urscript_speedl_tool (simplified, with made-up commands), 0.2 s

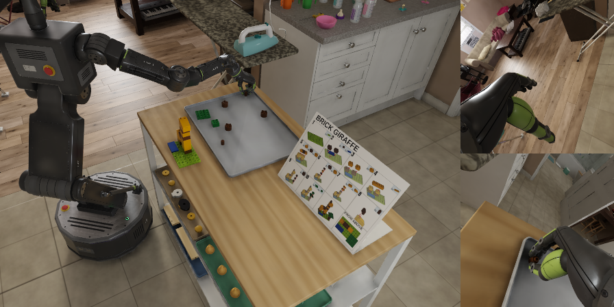R 80 1044 1564, 0 100 -2, 96 0 29, 9, tips 15 32 125, 24 54 126, 6 58 125, -10 41 66, -21 39 60. L -897 735 1794, 0 100 0, -20 0 -98, 96, tips 15 12 123, 21 -106 124, 4 -106 125, -13 -107 122, -28 -104 102. Base. Camera 1070, 0 69 73, 100 0 0

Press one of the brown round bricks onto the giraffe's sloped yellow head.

right: speedl(in_tool([0.000, 0.000, 0.000, 0.00, 0.00, 0.00]), a=5)
right: rq_move(255)
right: set_thumb([-0.001, 0.033, -0.009])
right: set_index([-0.004, -0.014, 0.000])
right: set_middle([0.000, -0.012, -0.004])
right: set_ring([0.000, 0.000, -0.010])
right: set_little([0.000, 0.000, -0.010])
left: speedl(in_tool([0.000, 0.000, 0.000, 0.00, 0.00, 0.00]), a=5)
left: rq_move(0)
left: set_thumb([0.000, 0.000, 0.000])
left: set_index([0.000, 0.000, 0.000])
left: set_middle([0.000, 0.000, 0.000])
left: set_ring([0.000, 0.000, 0.000])
left: set_little([0.000, 0.000, 0.000])
set_base([0.000, 0.000, 0.00])
